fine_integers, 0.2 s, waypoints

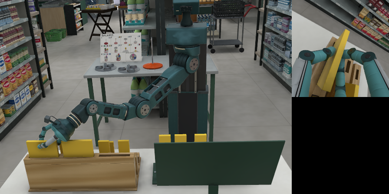R 584 -563 1068, 10 -83 -55, -99 -12 0, 7, tips 0 -19 152, 7 4 148, -7 4 147. Base. Camera 1604 69 1696, -91 -17 -37, -16 99 -5
58443,-56270,106821,17300,-15371,9341,655,0,-1912,15218,672,388,14788,-680,393,14742,0,0,0

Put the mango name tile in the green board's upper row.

57881,-56350,110323,17332,-15222,9347,1075,0,788,13618,-1507,-838,12963,1343,-759,13010,-5,0,-2
